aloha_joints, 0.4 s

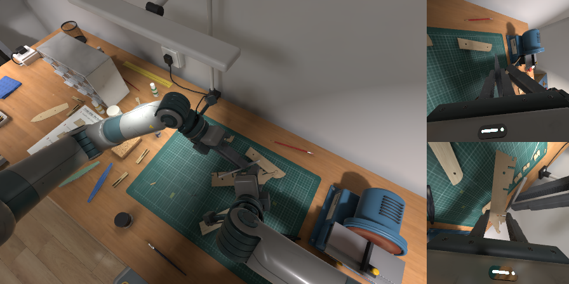R joints 76 20 -95 122 -150 85 -33, 597 41 176, 65 23 -72, 43 67 60, 47. L joints 35 37 -32 117 -110 75 62, 595 106 181, 29 -67 -68, 9 -69 72, 17. Torso joints 730. Base. Camera 385 -7 763, 31 34 -89, 71 -70 -2
[0.603, 0.644, -0.553, 2.035, -1.926, 1.302, 1.077, 0.14, 1.324, 0.347, -1.660, 2.135, -2.623, 1.478, -0.575, 0.37, 0.730, 0.000, 0.000, 0.000]

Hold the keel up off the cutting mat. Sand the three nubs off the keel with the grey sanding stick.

[0.609, 0.655, -0.541, 2.025, -1.909, 1.299, 1.059, 0.00, 1.338, 0.347, -1.685, 2.145, -2.620, 1.477, -0.616, 0.29, 0.730, 0.000, 0.000, 0.000]
